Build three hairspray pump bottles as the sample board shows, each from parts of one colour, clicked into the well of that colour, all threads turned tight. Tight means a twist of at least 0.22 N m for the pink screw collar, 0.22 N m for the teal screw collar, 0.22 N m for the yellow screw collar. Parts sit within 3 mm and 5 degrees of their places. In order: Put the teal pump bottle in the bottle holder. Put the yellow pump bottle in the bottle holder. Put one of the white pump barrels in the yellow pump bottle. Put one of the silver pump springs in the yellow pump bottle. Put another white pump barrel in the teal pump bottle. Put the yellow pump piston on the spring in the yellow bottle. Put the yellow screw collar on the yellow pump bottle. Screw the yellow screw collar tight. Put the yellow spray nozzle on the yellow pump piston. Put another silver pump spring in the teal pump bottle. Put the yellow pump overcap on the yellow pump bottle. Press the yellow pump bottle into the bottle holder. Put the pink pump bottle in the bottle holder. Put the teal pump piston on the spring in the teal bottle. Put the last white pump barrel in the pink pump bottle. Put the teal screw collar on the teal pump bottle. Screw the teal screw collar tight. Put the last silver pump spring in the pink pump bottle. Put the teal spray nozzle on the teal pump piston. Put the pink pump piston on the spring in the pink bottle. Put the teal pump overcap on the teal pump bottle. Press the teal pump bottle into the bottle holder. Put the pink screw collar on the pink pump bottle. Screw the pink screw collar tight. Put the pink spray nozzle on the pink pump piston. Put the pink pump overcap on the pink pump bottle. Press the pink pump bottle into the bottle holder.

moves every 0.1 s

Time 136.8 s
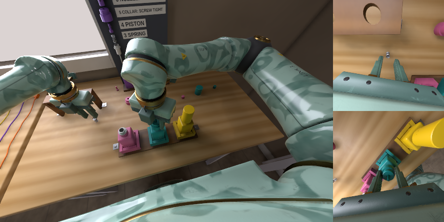C555 R491583294500600501588500453035e557540323 L422598311500600500600500500031e378551254

R501504500499558500500
R501503500499558500500
R501502500500557500500e496522497
R501502500500556499500
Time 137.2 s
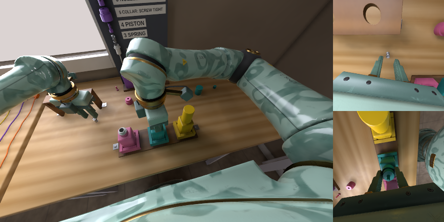C555 R491583294500600501522501402035e555547322 L422597311500600500600500500031e378551254

R501502500500553500500
R500502500500535500500
R500501500500515500500
hold
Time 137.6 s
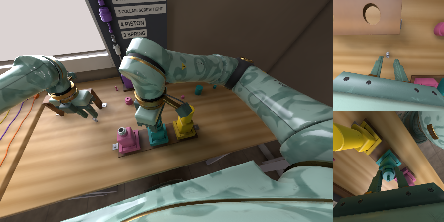C555 R491583294500600500473500404035e554552321 L422597311500600500600500500031e378551254

hold
R500501500500502500518 L499506500
R500502500 L497512500
R500501500 L498514500
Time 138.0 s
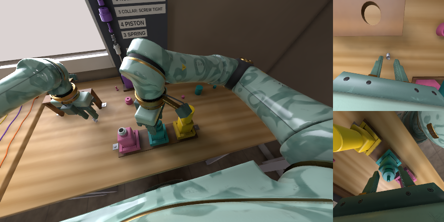C555 R491583294500600500472500404053e554552321 L421600311500600500600500500031e378552253

L499513499
L500509499
R501499500500497500500 L500504500500499501479
R500497500500481500500 L500502500
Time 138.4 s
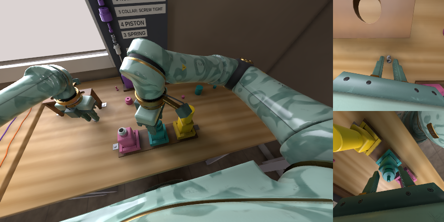C555 R491583294500600500473500404053e554552321 L421604311500600500600500501012e378555252

R500494499500463500500 L501501499500500500500
R500490499499451500500 L500501499500500500497
R500486500499449500500 L500501499500500500497
R501478500500467500500 L500501500500500500497
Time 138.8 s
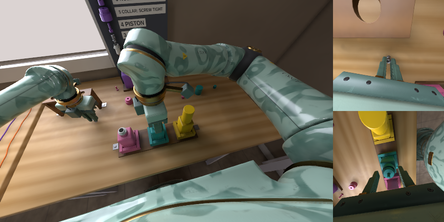C555 R491579294500600500537500407053e555543322 L421604311500600500600500501012e378555252

R502470501500488500500 L500499499
R507469509500496499500 L502488498
R514473520501497498500 L505475497
R524483534502496498500 L516466491
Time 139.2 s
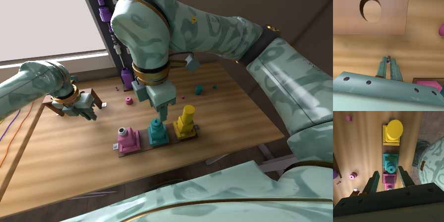C555 R495567298502600501550500413053e559532323 L422599310500600500600500501012e378552253

R531494545502495498480 L528462484
R535500550501494498500 L535460480
R537503550501494498500 L537460478
R540506549502494497500 L539460476499501499500
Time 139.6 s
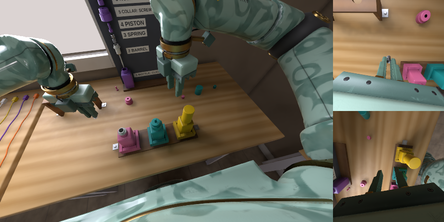C555 R509566319504600502557499418033e578526320 L435582302499600501600501501012e379540258

R542510546503495497500 L540463475
R544515543503495498500 L543469473
R546519540503494498500 L547476471
R547522536503494497500 L546486472
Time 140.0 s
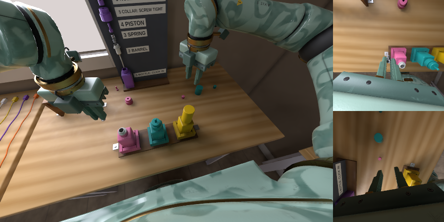C555 R528572338507600506564500423033e593527315 L453569291500600501600500501012e386526267

R548524535503494497500 L541495474e526489523
R548525533503494497500 L528502482
R549525534503494497500 L516506490
R548526533503494498500 L507505495
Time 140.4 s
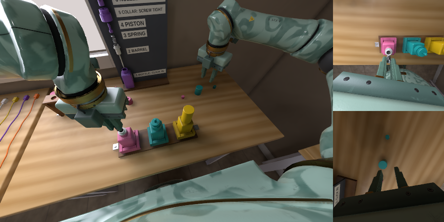C555 R549582354510599510571500430033e604531309 L465569283499600500600501501012e394523275

R546525532503495498500
R542524528503495498500
R534523523503496498500 L500500500
R520524514502497498500
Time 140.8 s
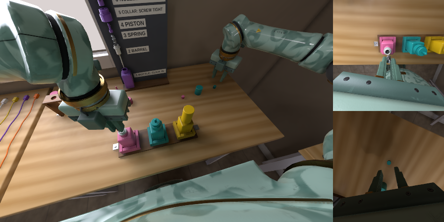C555 R567593366512598514576500435033e610535305 L466570283500600500600500501012e395524275

R507524505
R501516501
hold
R499500499501500500500
